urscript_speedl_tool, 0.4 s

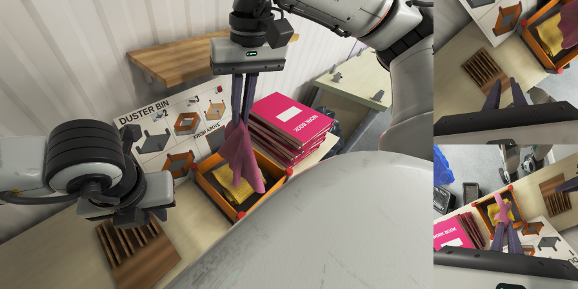R 55 256 333, 0 100 0, -99 0 -15, 10. L -138 393 157, -3 99 16, 98 0 19, 26. Base. Head -40 46. Camera 581, 0 72 70, 100 0 0

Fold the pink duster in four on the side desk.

speedl(in_tool([0.060, 0.083, -0.115, 0.00, 0.00, 0.60]), a=5) # right
rq_move(240) # right
speedl(in_tool([0.000, 0.000, 0.000, 0.00, 0.00, 0.00]), a=5) # left
rq_move(203) # left
set_base([0.000, 0.000, 0.000])
set_head([0.00, 0.00])
